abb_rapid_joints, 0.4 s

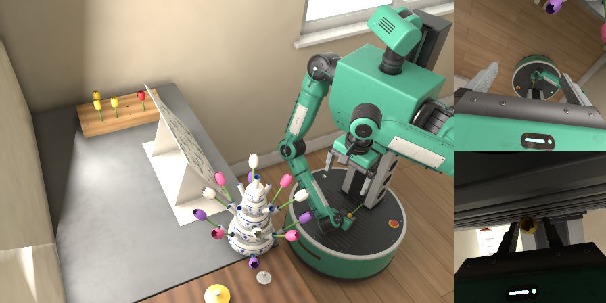R joints 16 5 -92 61 81 -79 58, 50 41 288, -88 4 -48, -4 -100 0, 43. L joints 116 40 -89 100 -67 103 -117, 540 180 1019, 1 -1 -100, 0 -100 1, 110. Torso joints 432. Base. Camera 1333 520 1862, -50 -53 -69, -74 68 2
T_ROB_R: MoveAbsJ [16.1,4.6,-92.3,60.7,81.5,-79.2,57.8], vmax, fine, tool0;
T_ROB_R: g_MoveTo 42.6;
T_ROB_L: MoveAbsJ [116.2,39.8,-89.1,99.8,-66.9,103.1,-117.1], vmax, fine, tool0;
T_ROB_L: g_MoveTo 110.0;
Set_torso [432.3];
Set_base [0.0,0.0,0.0];

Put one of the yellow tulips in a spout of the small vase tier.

T_ROB_R: MoveAbsJ [16.1,4.6,-92.2,60.7,81.4,-79.2,57.8], vmax, fine, tool0;
T_ROB_R: g_MoveTo 38.1;
Set_base [0.1,0.0,0.0];
